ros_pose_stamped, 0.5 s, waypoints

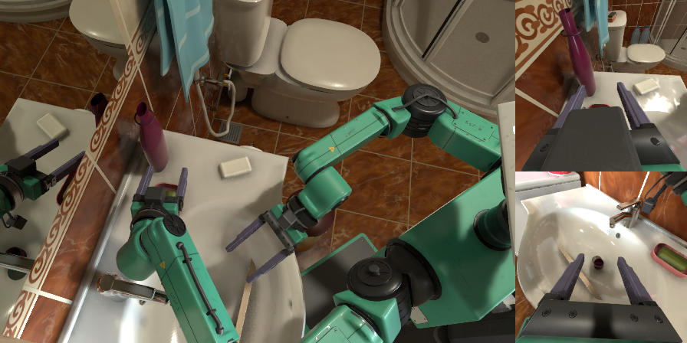R 257 344 82, -3 84 -54, 100 4 0, 64. L 493 385 117, 72 -48 -49, -55 -83 0, 61. Camera 125 449 876, 33 -27 -91, -54 -84 6
right_pose: {position: {x: 0.2572, y: 0.3437, z: 0.0819}, orientation: {x: -0.610, y: -0.632, z: -0.330, w: 0.344}}
right_gripper: {position: 0.0635}
left_pose: {position: {x: 0.4932, y: 0.3848, z: 0.1174}, orientation: {x: 0.827, y: -0.251, z: 0.482, w: 0.144}}
left_gripper: {position: 0.0605}

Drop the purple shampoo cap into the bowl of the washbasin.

finished: true
